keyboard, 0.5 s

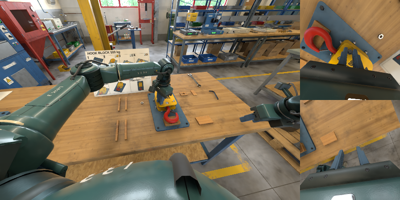R 417 345 250, 2 92 40, 100 -1 -4, 40. L 58 404 421, -4 100 1, -59 -3 81, 16. Base. Head 14 43. Camera 1338, 0 68 73, 100 0 0

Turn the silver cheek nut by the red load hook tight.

L> w1 q3 z15
